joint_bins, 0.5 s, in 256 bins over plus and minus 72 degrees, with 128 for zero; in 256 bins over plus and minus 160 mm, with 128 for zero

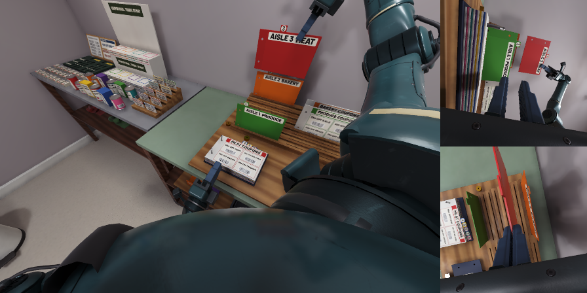R joints 106 72 -62 53 79 -111 -44, 435 -625 380, 33 10 -94, 41 -91 5, 2. L joints 45 11 -106 95 95 43 -143, 325 -200 92, 43 -88 20, -9 18 98, 18. Torso joints 390. Base. Head -35 49. Camera 93 -45 515, 54 -38 -75, -58 -81 0

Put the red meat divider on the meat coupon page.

113 144 124 156 175 126 163 0 130 128 126 120 97 152 155 41 128 128 128 128 128 128
